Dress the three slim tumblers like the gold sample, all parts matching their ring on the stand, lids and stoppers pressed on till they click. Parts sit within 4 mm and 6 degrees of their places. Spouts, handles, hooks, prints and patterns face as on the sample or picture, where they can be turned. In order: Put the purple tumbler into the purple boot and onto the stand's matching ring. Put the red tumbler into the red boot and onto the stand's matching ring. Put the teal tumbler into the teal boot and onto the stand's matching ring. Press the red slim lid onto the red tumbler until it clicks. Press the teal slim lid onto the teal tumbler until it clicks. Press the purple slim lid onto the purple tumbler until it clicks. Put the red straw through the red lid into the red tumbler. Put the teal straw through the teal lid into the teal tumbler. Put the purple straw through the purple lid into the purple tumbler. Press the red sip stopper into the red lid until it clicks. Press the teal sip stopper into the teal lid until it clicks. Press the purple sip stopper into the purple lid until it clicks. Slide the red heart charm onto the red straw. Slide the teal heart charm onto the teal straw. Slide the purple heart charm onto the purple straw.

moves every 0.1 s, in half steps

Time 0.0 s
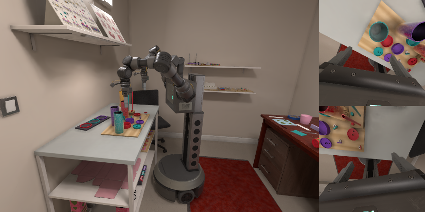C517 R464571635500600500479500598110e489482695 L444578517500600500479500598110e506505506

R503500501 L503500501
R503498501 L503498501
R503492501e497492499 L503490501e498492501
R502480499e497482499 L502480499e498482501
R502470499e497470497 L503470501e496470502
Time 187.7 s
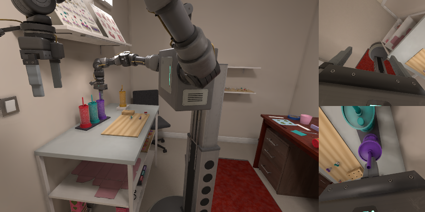C517 R375586589499600501406499534000e435502583 L426523358500600500478500598110e488449347

R503494501
R502492499
hold
hold
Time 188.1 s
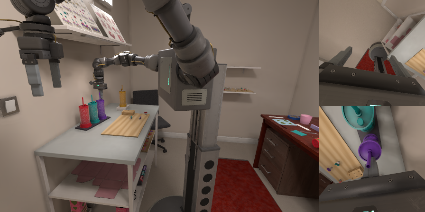C517 R375585589500600500406500533000e435501583 L426523358500600500478500598110e488449347

hold
hold
hold
hold
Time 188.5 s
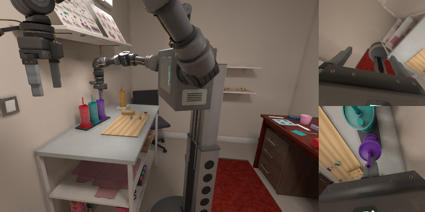C517 R375585589500600500406500533000e435501583 L426523358500600500478500598110e488449347

R504500500
hold
hold
hold
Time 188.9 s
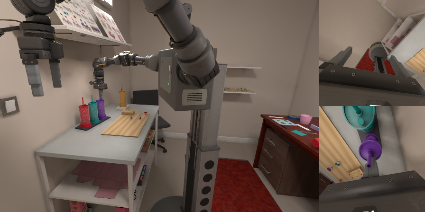C517 R375585589500600500406500533000e435501583 L426523358500600500478500598110e488449347

R505482502500498500500
R512466504500494500500
R532474509500482500500
R555500512500468500536
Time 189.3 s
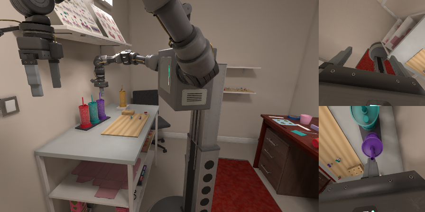C517 R379581590500600501403500526000e437498586 L425523358500600500478500598110e488449347

R577520520498454501500
R592526525498444501500e579504576
R606540532500436500500e590512578
R614552531500430500500
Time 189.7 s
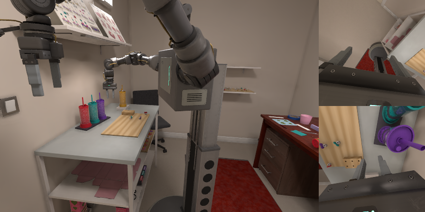C517 R397587595500600501401500487036e452499601 L426523358500600500478500598110e488449347

R618562529499428498500
R618568529499428498500
R616568530497430499500
R619570531498428501500
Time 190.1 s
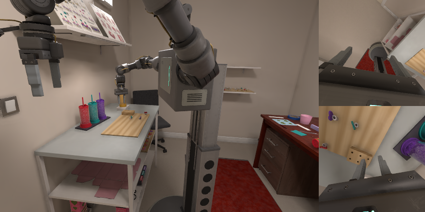C517 R419600601500600500418500442036e472508613 L426523358500600500478500598110e488449347

R617564532500426500500
R619562531500426500500e601530530
R621554532500424500500e600516524
R624544533500424500500
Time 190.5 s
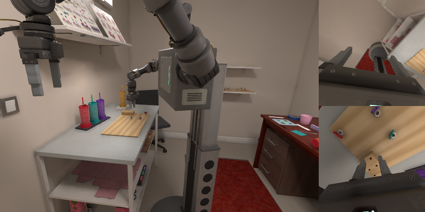C517 R442612607500600500457500410036e492514619 L426523358500600500478500598110e488449347

R621534532500424500500
R616528530498428501500
R599522526498438501500
R578516522500452500500
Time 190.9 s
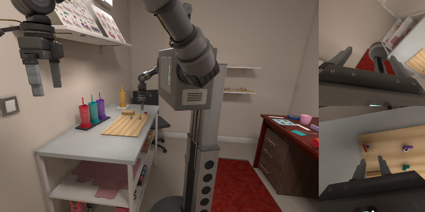C517 R463617613500600500501500400036e513515621 L426523358500600500478500598110e488449347

R551512514500466500500e542500498
R533512508500480500500
R514508503500490500500
hold
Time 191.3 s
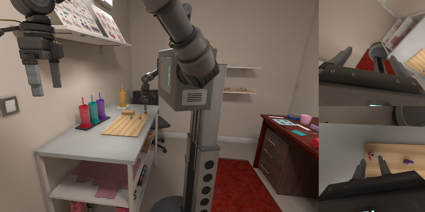C517 R469619614500600500514500401036e519514620 L426523358500600500478500598110e488449347

hold
R503500501
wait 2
R504524500500502500500
R504544500500504500500
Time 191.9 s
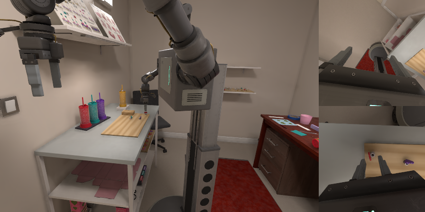C517 R469620614500600500514500401036e518515621 L426523358500600500478500598110e488449347

R504550500500504500500
R503538501
R504522500500502500500
hold
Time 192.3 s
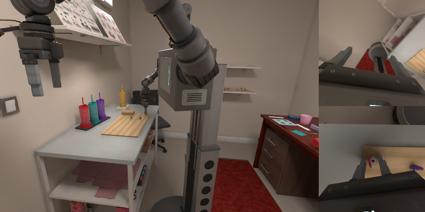C517 R469629615500600500512500401036e514516621 L425523358500600500478500598110e488449347

hold
R503500501500500500464
R503500501
hold
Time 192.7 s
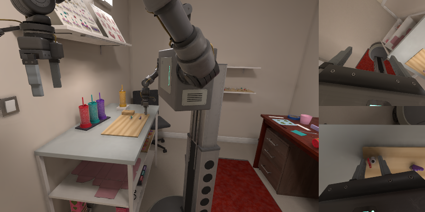C517 R470629615500600500511500401036e514516621 L426523358500600500478500598110e488449347

hold
hold
hold
hold
hold
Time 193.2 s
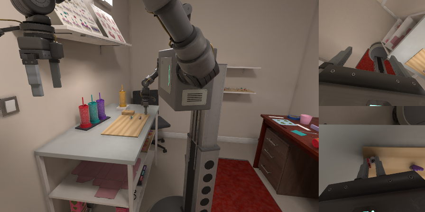C517 R470628615500600500512500401019e514516621 L426523358500600500478500598110e488449347

R498474501e517500499
R492448501500502500500
R472434501501510502500
R451440503500518500500
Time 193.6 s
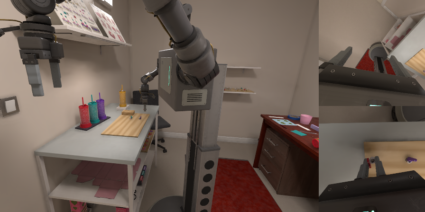C517 R466619615500600500507500400019e517515621 L426523358500600500478500598110e488449347

R422460504500526500500
R401482506500532500500
R382492501500540500500
R371488497500546500500
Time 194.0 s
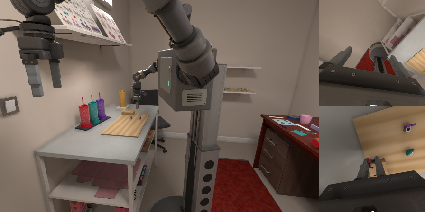C517 R446615615500600500484500401019e502514621 L425523358500600500478500598110e488449347

R372478483500548500500
R375470469503550501500
R387464451503552501500
R394458437500552500500e397484464
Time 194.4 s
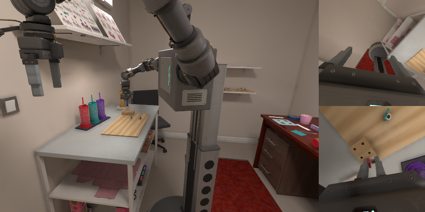C517 R422609608500600500451500413019e479513616 L426523358500600500478500598110e488449347

R404450425500552500500e406478461
R410444418500552500500e410474459
R419440412500552500500
R422436409500552500500
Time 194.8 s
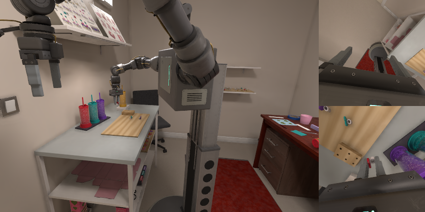C517 R404598592500600500424500435019e462508608 L426523358500600500478500598110e488449347

R422434404500550500500e415466440
R424436404500550500500e413450430
R423434408500550500500e417444424
R423434408500550500500e420446416
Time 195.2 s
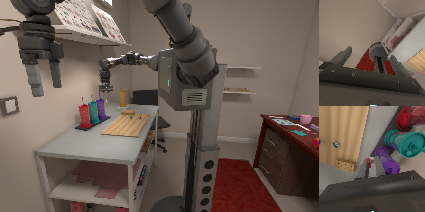C517 R389585574500600500407500463019e446500596 L426523358500600500478500598110e488449347

R425436407500550500500e427450411
R425436406500550500500e425450397
R425438407500550500500e431454390
R423440406501550502500e436460381
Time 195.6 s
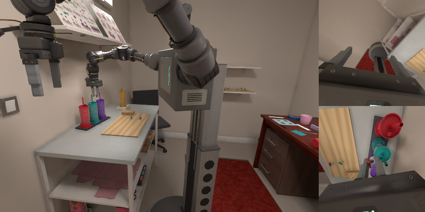C517 R374573555501600500400500497019e432490577 L426523358500600500478500598110e488449347

R426448409501548502500e443468376
R434456417501544502500
R446470431500538500500
R460486449500528500500
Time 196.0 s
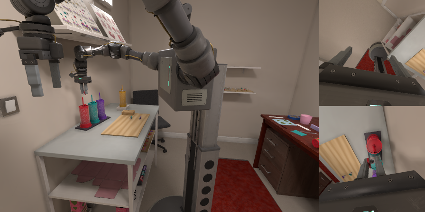C517 R361565540500600500403500525019e422486554 L426523358500600500478500598110e488449347

R474500468500518500500
R487506484501510502500
R496506495
R502502499
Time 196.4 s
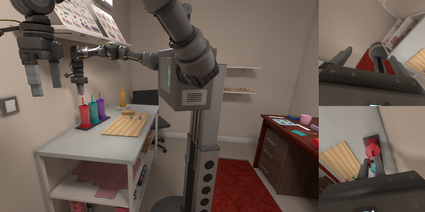C517 R358566537500600500405500531019e420488545 L426523358500600500478500598110e488449347

hold
hold
hold
hold
hold
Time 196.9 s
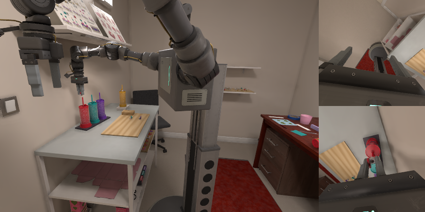C517 R358566536500600500405500531019e420488545 L426523358500600500478500598110e488449347

hold
R505502507500502500500
R506506510
R507512512
R506514510
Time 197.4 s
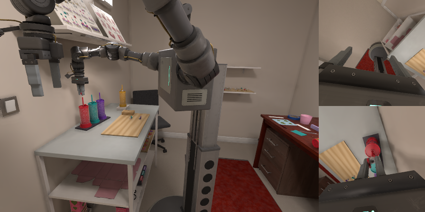C517 R358567538500600500405500532019e420489547 L426523358500600500478500598110e488449347

R507514506
R505512502
R504512500
R503510501
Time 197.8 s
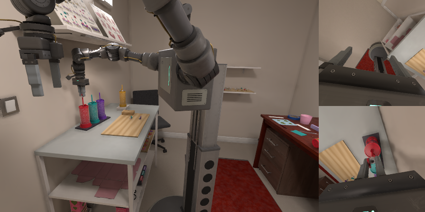C517 R359569539500600500405500532019e420490549 L426523358500600500478500598110e488449347

R503508501
R503506501
hold
R504504498
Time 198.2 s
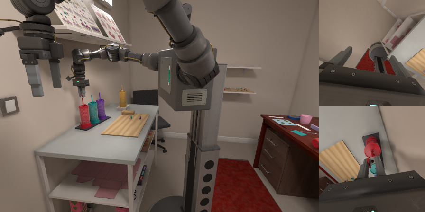C517 R359571539500600500405500532019e420491549 L426523358500600500478500598110e488449347

hold
hold
R503500501
R503510501
R503526501
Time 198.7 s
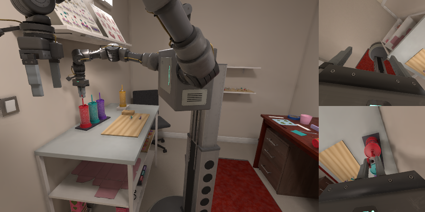C517 R359571539500600500405500532019e420491549 L426523358500600500478500598110e488449347

R503546501
R503562501
R503566501
R503560501
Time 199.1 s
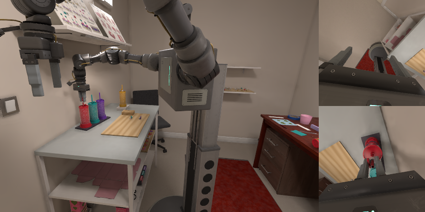C517 R359581539500600500405500532019e419497549 L426523358500600500478500598110e488449347

R502546499
R503532501
R502520499
hold
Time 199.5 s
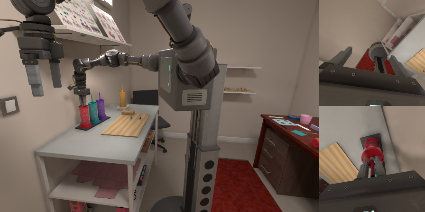C517 R359587539499600500405499532019e418501549 L426523358500600500478500598110e488449347

hold
R503510501499500498500
hold
hold
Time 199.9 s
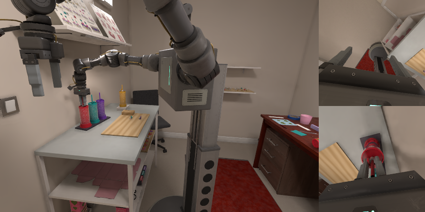C517 R359587539499600500405499532019e418501549 L426523358500600500478500598110e488449347

R504506500
R504504500
hold
R503502501499500498513
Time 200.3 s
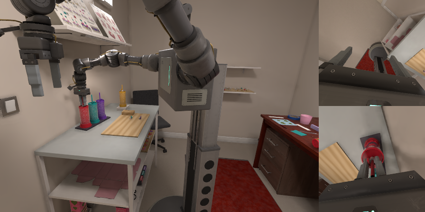C517 R359587539500600500405500532019e418501549 L426523358500600500478500598110e488449347

hold
hold
hold
hold
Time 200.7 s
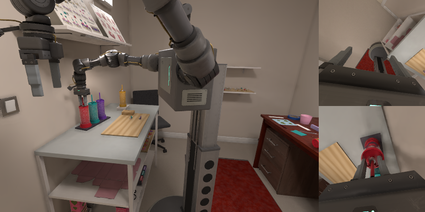C517 R359587539500600500405500532032e418501549 L426523358500600500478500598110e488449347

hold
hold
hold
R504498498
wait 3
